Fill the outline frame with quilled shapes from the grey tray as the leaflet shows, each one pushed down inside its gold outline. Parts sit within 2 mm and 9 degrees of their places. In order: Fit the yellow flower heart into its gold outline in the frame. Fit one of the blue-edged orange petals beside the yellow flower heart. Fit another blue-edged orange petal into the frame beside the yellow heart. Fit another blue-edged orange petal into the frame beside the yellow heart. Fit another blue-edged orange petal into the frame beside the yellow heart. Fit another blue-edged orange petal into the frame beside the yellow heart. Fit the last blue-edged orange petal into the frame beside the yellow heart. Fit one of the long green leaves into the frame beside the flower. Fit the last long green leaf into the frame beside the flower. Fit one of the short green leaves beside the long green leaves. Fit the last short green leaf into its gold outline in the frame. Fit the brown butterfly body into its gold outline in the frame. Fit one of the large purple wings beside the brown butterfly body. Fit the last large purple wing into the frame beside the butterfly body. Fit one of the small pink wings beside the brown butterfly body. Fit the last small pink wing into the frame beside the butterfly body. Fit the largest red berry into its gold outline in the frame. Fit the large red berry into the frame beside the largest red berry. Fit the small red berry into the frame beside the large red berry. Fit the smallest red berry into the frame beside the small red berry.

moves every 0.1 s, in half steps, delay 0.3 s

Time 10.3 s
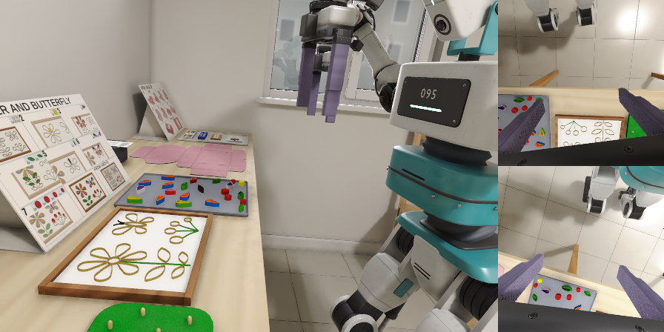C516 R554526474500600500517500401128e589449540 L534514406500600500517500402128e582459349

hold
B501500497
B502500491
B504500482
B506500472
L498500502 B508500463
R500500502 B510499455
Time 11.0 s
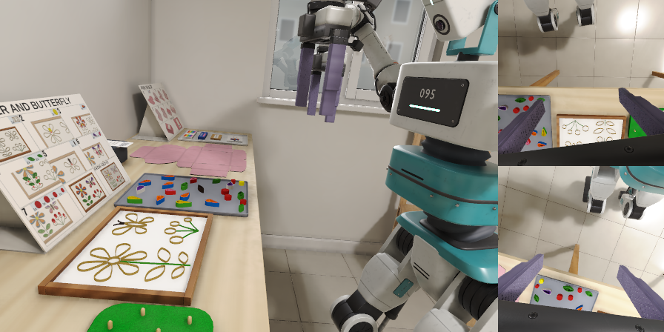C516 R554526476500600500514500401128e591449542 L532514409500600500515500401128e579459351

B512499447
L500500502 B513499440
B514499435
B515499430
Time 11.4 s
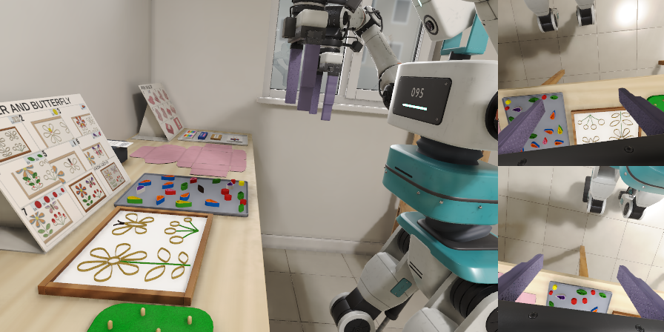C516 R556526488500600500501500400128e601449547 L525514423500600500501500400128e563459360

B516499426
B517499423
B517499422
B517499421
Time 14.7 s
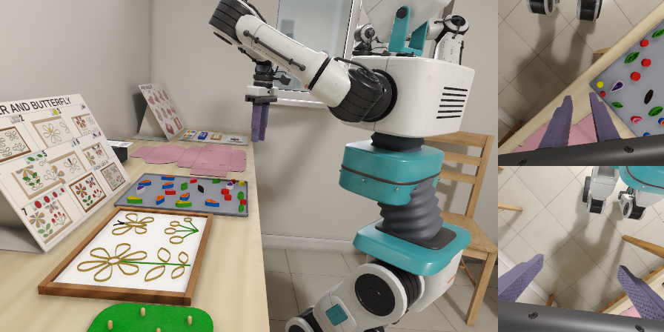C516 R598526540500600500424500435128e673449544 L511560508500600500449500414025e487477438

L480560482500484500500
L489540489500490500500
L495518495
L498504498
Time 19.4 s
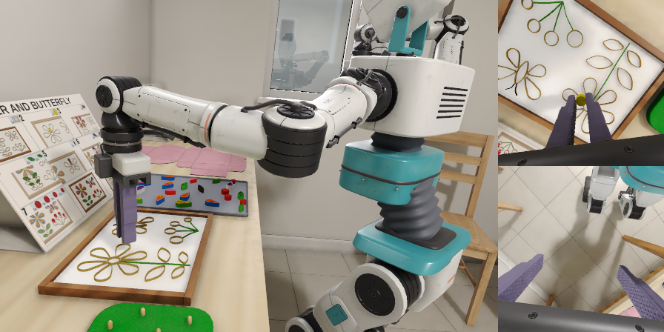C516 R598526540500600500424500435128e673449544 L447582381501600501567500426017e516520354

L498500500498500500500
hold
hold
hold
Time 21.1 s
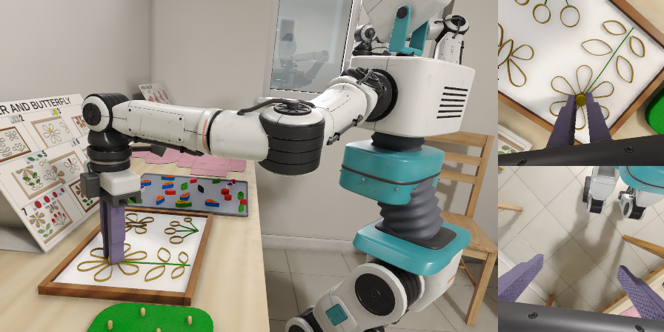C516 R598526540500600500424500435128e673449544 L445587378500600500570500428017e516520354

hold
hold
L500500500
hold
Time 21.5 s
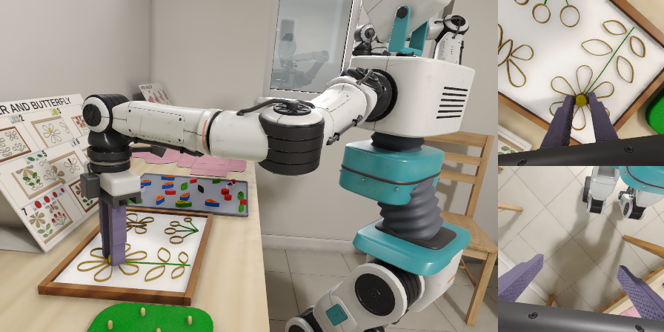C516 R598526540500600500424500435128e673449544 L445588378500600500570499428025e516520354

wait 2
L500484500
L501468504500500500505
L501466526500498500500e493500505
L499472555e483496510
L499476583500496500500e468486518
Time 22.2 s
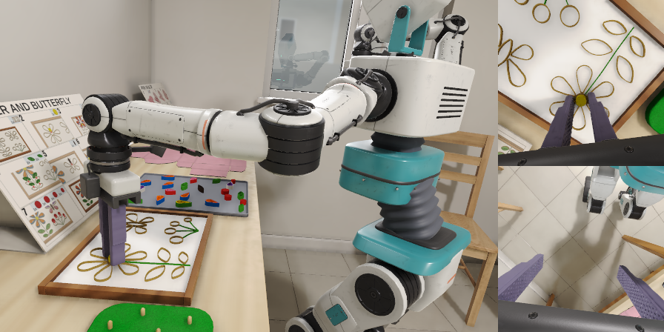C516 R598526540500600500424500435128e673449544 L445586378500600500570500428025e516519354

L501480603500494500500e459482526
L502484611500494500500e456476530
L502488611502494500500e450470537
L500492611502494500500e449466543
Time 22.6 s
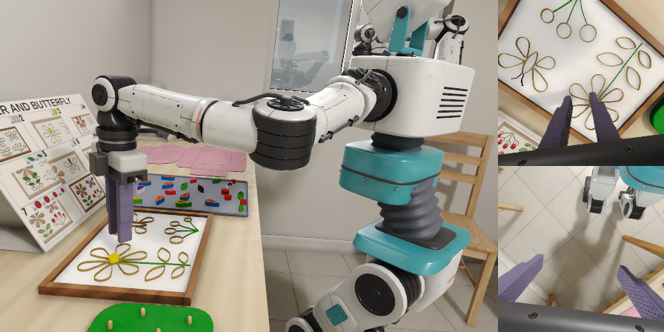C516 R598526540500600500424500435128e673449544 L445580392500600500572500430030e510517357

L503496613502494500500
L501496613502492500500
L501500613502492500500
L501502613502494500500
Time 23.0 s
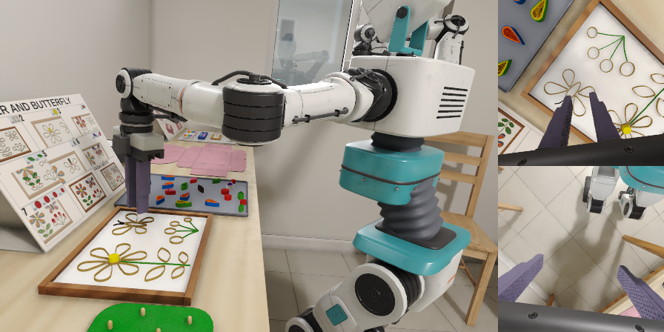C516 R598526540500600500424500435128e673449544 L446577417500600499575500434030e498509367

L501504613502494500500
L501506613502494500500
L500508611502494502500
L500512611502494502500
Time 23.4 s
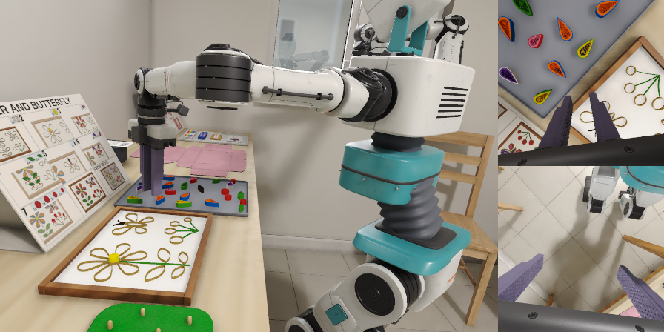C516 R598526540500600500424500435128e673449544 L446577442500600499578499438030e487500384

L502518609502494500500e478486598
L501522597502496500500e486488593
L500524579500496502500e492500578
L501524554500496502500
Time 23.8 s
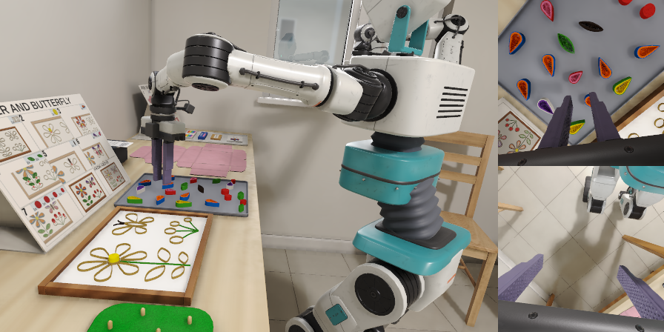C516 R598526540500600500424500435128e673449544 L446580467500600500581499442030e480496406

L500520532
L498510514
hold
L500500500502500500500
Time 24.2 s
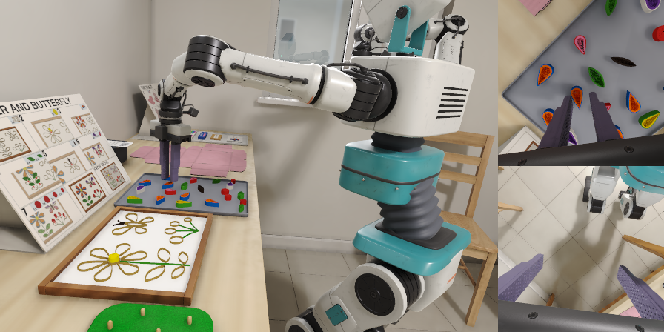C516 R598526540500600500424500435128e673449544 L447585483500600499583499445030e479497420

hold
L500502500
L500510498500498500500
L500518498
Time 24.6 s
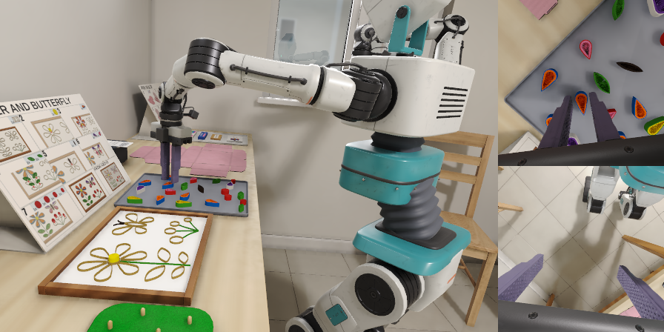C516 R598526540500600500424500435128e673449544 L447586484500600500583500445030e479497420

L500514498
hold
hold
L500500500500500500490
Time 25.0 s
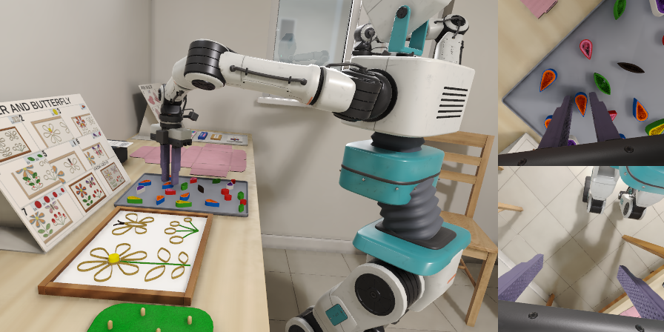C516 R598526540500600500424500435128e673449544 L447589484500600500584500445030e479498420

hold
hold
hold
hold
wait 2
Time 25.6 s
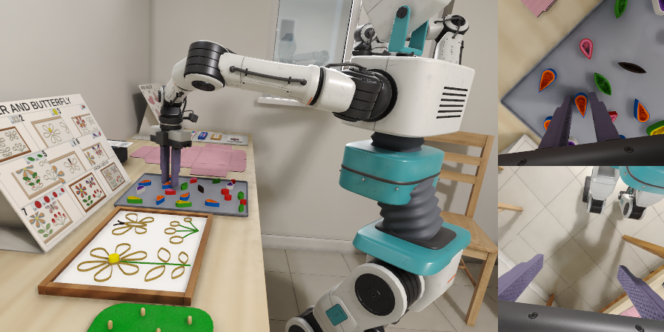C516 R598526540500600500424500435128e673449544 L447589484500600500584500445022e479498420

hold
L500486500
L499472496500498500500
L499466476500496500500
L499466450500492500500
L500470419500486500500
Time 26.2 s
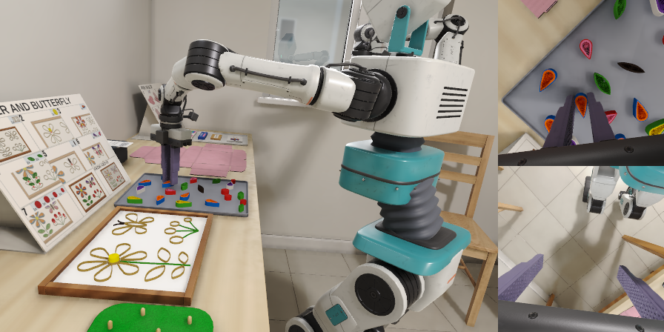C516 R598526540500600500424500435128e673449544 L447586483500600500584500446022e479497419

L499476397500482500500
L497482387500482500500
L499488387500482498500
L499492387498482498500
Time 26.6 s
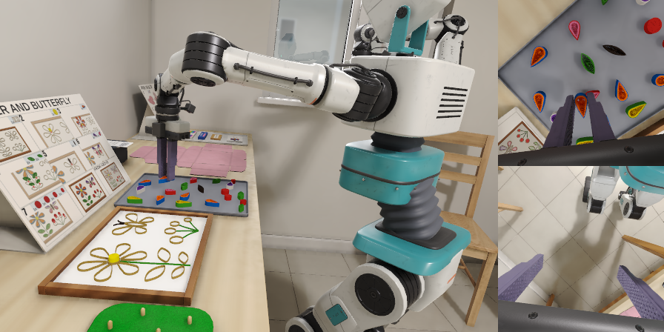C516 R598526540500600500424500435128e673449544 L446579467500600501589501454022e481496402

L497496387498482500500
L499498387498480500500
L499500387498480498500
L497504387498482498500
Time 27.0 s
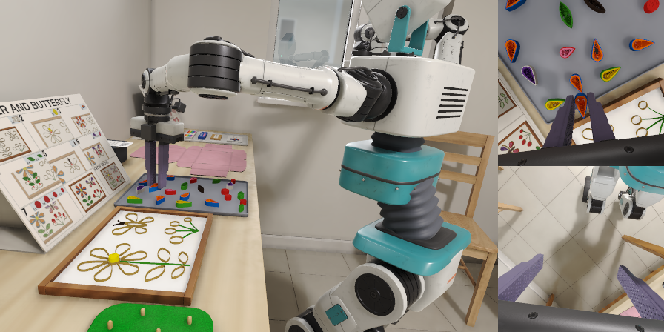C516 R598526540500600500424500435128e673449544 L446577442499600501594501467022e489502380

L497506387498482498500e551542445
L500508389500480500500e552546451
L500512391500480500495e549540459
L499516401498482500500e541532471
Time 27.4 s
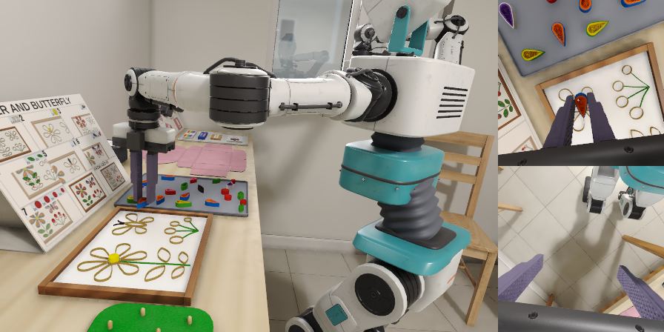C516 R598526540500600500424500435128e673449544 L445578416500600500598500481022e500511365

L499518417498484500500
L498516442498488500500
L499514464498494500500
L498510484498496500500
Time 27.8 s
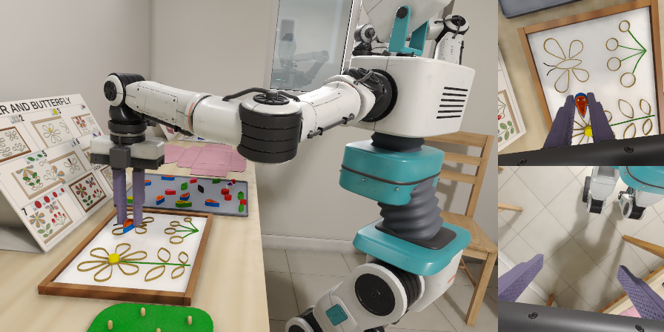C516 R598526540500600500424500435128e673449544 L445581395500600501600500495022e511519357

hold
L500500500
hold
hold
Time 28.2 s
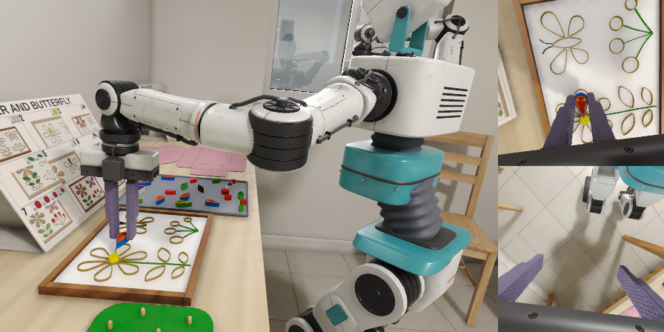C516 R598526540500600500424500435128e673449544 L445583390500600500600500499022e512519356

L500508500500502500500
L502514500
L502516500500502500500
L500516500
L500514500
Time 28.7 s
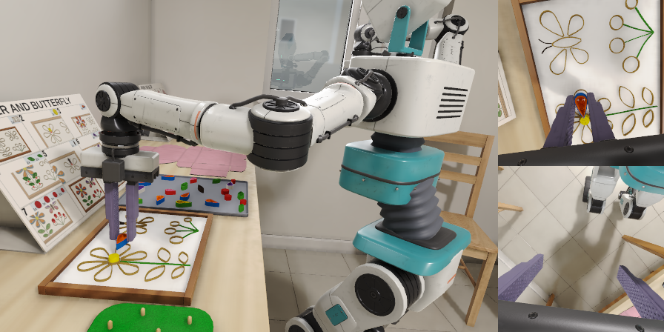C516 R598526540500600500424500435128e673449544 L445584390500600500600500498022e512519356

L500512500
L500508500
hold
hold
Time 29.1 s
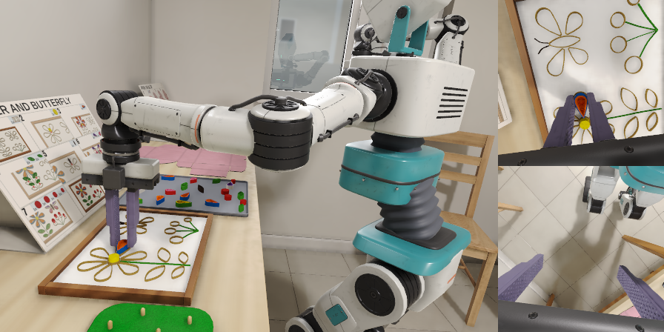C516 R598526540500600500424500435128e673449544 L445587390500600500600500498022e512519356

L500504500500500500510
L500504500500500500508
hold
hold
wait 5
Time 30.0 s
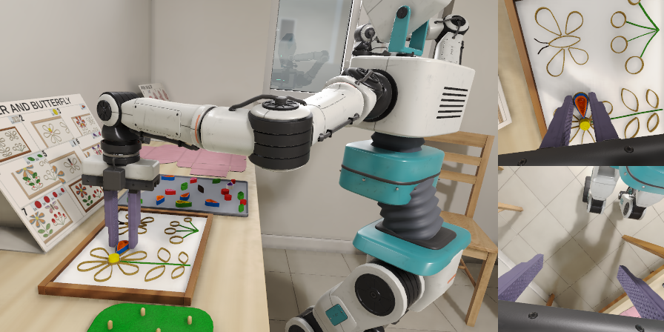C516 R598526540500600500424500435128e673449544 L445588390500600500600500498030e512519356

hold
L500484500
L501468504e498504502
L507464525500502500500
L513466555500506500500
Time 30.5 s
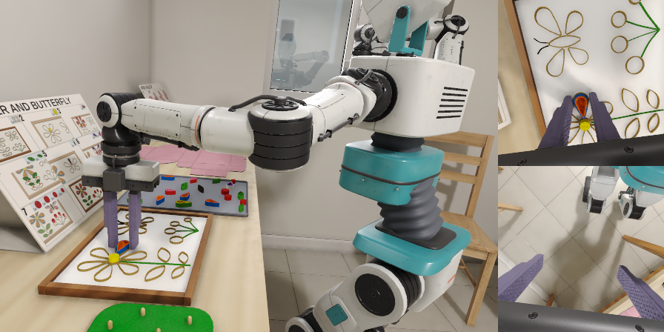C516 R598526540500600500424500435128e673449544 L445586390500600500600500498030e512519356

L519472584500510498500
L524478608500514498500
L527486617500516500500
L528492619502514500500
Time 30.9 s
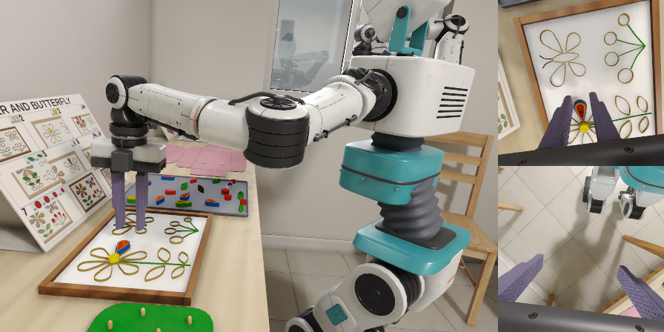C516 R598526540500600500424500435128e673449544 L448579401500600500600500493030e509517358

L527498617502514500500
L527504617502514500500
L527510617502514500500
L527516615502514500500
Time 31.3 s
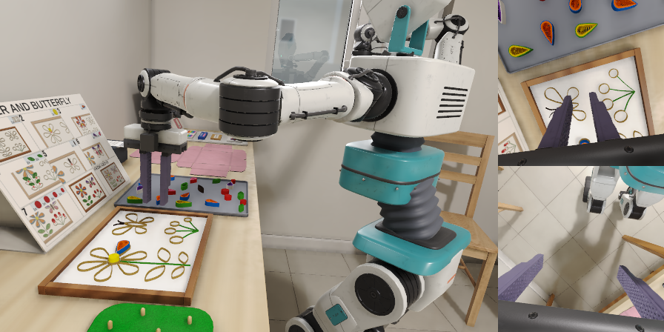C516 R598526540500600500424500435128e673449544 L454577427500600500598500482030e499509367

L523524602502514500500
L519530584502514500500
L511530557502510500500
L506526533502506500500
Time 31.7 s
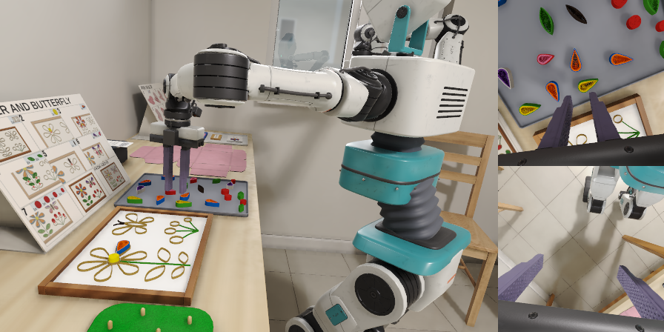C516 R598526540500600500424500435128e673449544 L460581452500600499596500471030e487501383

L502514514
L501504504
hold
hold
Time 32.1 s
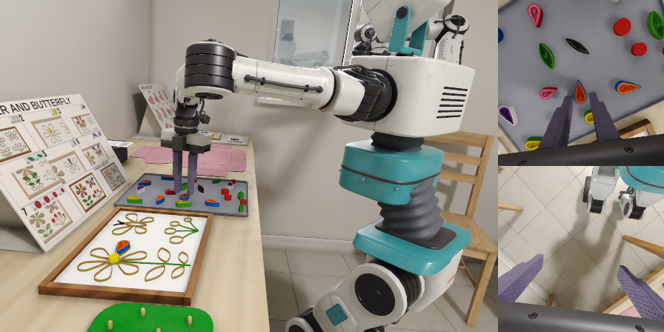C516 R598526540500600500424500435128e673449544 L462586460500600500594500466030e484500391

L498510498
L497520496500502500490e499494506
Le499498504
L500502500
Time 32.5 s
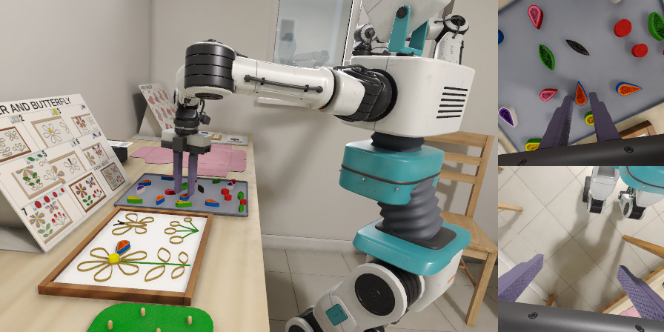C516 R598526540500600500424500435128e673449544 L462587460500600500594500467030e484501391

hold
hold
hold
hold
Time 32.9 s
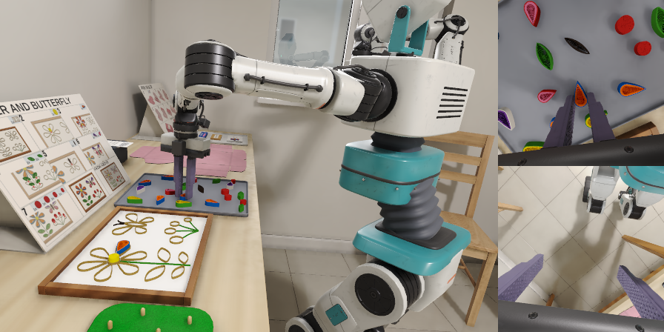C516 R598526540500600500424500435128e673449544 L462589460500600500594500466022e484500391

hold
L500486500
L499472496
L495466476500496500500
L491466449500494500500
L485470419500492500500
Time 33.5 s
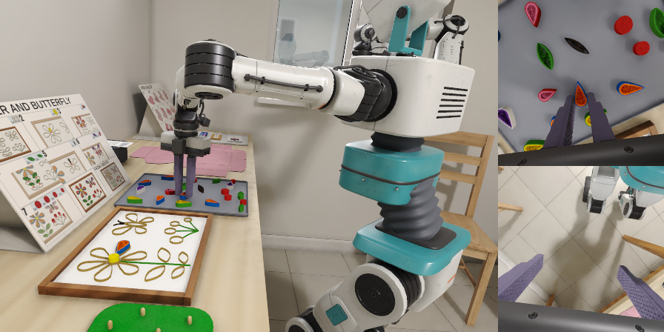C516 R598526540500600500424500435128e673449544 L462586460500600500594500466022e484500390

L483476399500490500500
L480484390500490498500
L479488388498490498500
L479492386498488500500
